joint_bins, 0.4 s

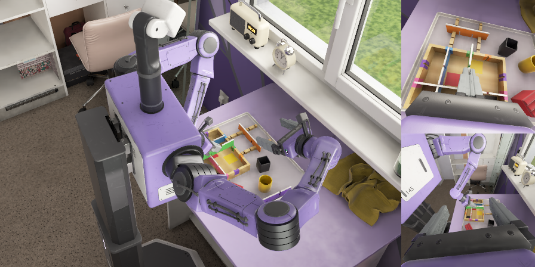R joints 155 66 23 120 20 -72 98, 382 -139 1185, -20 91 -37, 96 26 11, 94. L joints 95 12 24 130 -15 98 127, 358 159 819, 70 6 -71, 9 -100 0, 3. Torso joints 818. Base. Camera -276 -964 2276, 31 61 -73, 90 -44 1

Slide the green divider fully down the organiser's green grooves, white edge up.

128 128 128 128 128 128 128 255 124 128 128 125 128 127 129 0 128 128 128 128
